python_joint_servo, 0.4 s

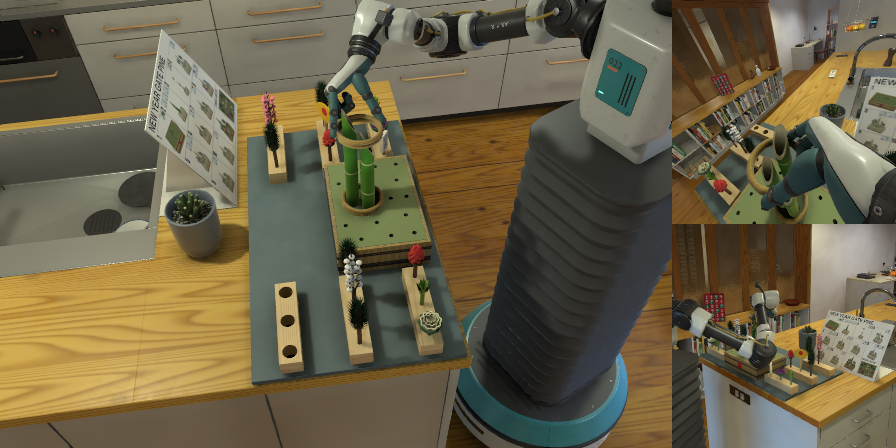R joints 20 58 124 72 -67 60, 490 -267 298, 13 70 -70, 98 -17 2, 64, tips 15 -7 125, 15 99 126, 6 45 63, -10 43 56, -22 42 51. Torso joints 448. Base. Camera 987 550 1054, -32 -60 -74, -85 52 -6
arm.servo_j([0.342, 1.011, 2.161, 1.264, -1.175, 1.046])
arm.gripper.move(0.064)
arm.move_thumb(0.015, -0.007, 0.125)
arm.move_index(0.015, 0.099, 0.126)
arm.move_middle(0.006, 0.045, 0.063)
arm.move_ring(-0.010, 0.043, 0.056)
arm.move_little(-0.022, 0.042, 0.051)
torso.move(0.448)
base.move(0.000, 0.000, 0.000)

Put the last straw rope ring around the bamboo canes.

arm.servo_j([0.206, 0.973, 2.148, 1.196, -1.077, 0.982])
arm.gripper.move(0.048)
arm.move_thumb(0.015, 0.005, 0.127)
arm.move_index(0.015, 0.089, 0.128)
arm.move_ring(-0.011, 0.042, 0.056)
arm.move_little(-0.021, 0.042, 0.051)
